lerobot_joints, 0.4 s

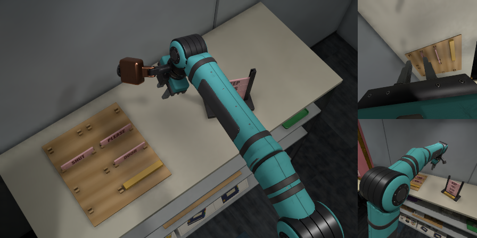R joints 16 13 79 15 78 -86, 814 -158 1024, 24 19 -95, -91 38 -16, 30. Camera 281 356 2244, 31 -35 -89, -71 -70 2
{"j1.pos": 16.1, "j2.pos": 12.6, "j3.pos": 78.9, "j4.pos": 14.9, "j5.pos": 77.8, "j6.pos": -86.4, "grip.pos": 27}

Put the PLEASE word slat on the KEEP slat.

{"j1.pos": 9.4, "j2.pos": 17.6, "j3.pos": 79.9, "j4.pos": 17.7, "j5.pos": 77.2, "j6.pos": -88.9, "grip.pos": 27}
